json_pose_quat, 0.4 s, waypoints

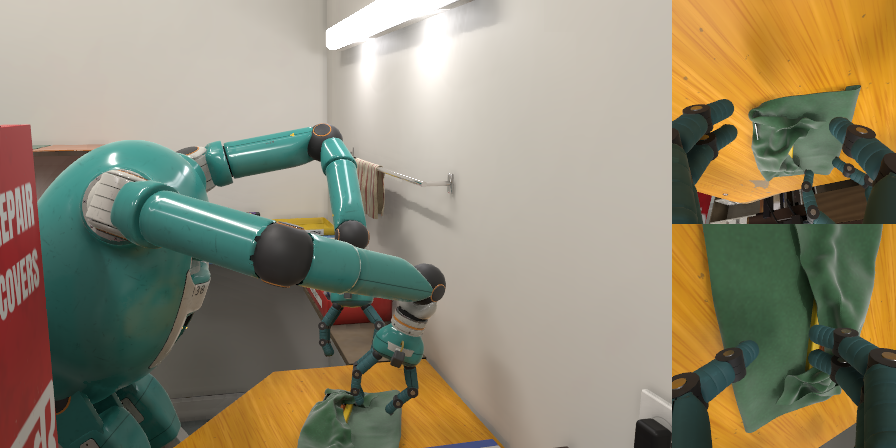R 501 -212 753, -35 4 -94, -93 6 35, 41, tips 0 -30 145, 12 28 146, -12 28 146. L 458 -34 781, 0 -36 -93, 97 -23 8, 78, tips 0 47 146, 12 -49 147, -12 -48 147. Base. Camera 450 -1302 1276, -2 98 -18, 100 2 0
{"right": {"position": [0.501, -0.212, 0.753], "rotation": [0.118, 0.671, -0.719, -0.135], "gripper": 0.041, "thumb": [0.000, -0.030, 0.145], "index": [0.012, 0.028, 0.146], "middle": [-0.012, 0.028, 0.146]}, "left": {"position": [0.458, -0.034, 0.781], "rotation": [0.144, 0.775, 0.605, -0.115], "gripper": 0.078, "thumb": [0.000, 0.047, 0.146], "index": [0.012, -0.049, 0.147], "middle": [-0.012, -0.048, 0.147]}, "base": [0.000, 0.000, 0.000]}

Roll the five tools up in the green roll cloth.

{"right": {"position": [0.507, -0.229, 0.754], "rotation": [0.102, 0.764, -0.629, -0.100], "gripper": 0.045, "thumb": [0.000, -0.032, 0.145], "index": [0.012, 0.030, 0.146], "middle": [-0.012, 0.030, 0.146]}, "left": {"position": [0.476, -0.050, 0.775], "rotation": [0.116, 0.848, 0.506, -0.102], "gripper": 0.055, "thumb": [0.000, 0.040, 0.146], "index": [0.012, -0.031, 0.147], "middle": [-0.012, -0.031, 0.147]}}
